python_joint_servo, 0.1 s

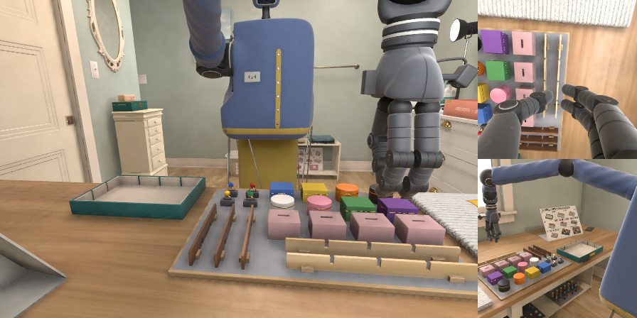R joints 109 -8 -113 62 -75 28 159, 862 223 929, -1 1 -100, 100 1 -1, 14, tips 0 -19 177, 15 17 178, -15 17 178. Torso joints 586. Base. Camera 1246 64 1059, -95 -16 -26, -15 99 -2
arm.servo_j([1.899, -0.140, -1.976, 1.087, -1.316, 0.497, 2.783])
arm.gripper.move(0.014)
arm.move_thumb(0.000, -0.019, 0.177)
arm.move_index(0.015, 0.017, 0.178)
arm.move_middle(-0.015, 0.017, 0.178)
torso.move(0.586)
base.move(0.000, 0.000, 0.000)

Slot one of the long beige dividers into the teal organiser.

arm.servo_j([1.878, -0.142, -1.978, 1.084, -1.306, 0.480, 2.787])
arm.move_thumb(0.000, -0.019, 0.176)
arm.move_index(0.015, 0.018, 0.178)
arm.move_middle(-0.015, 0.018, 0.178)
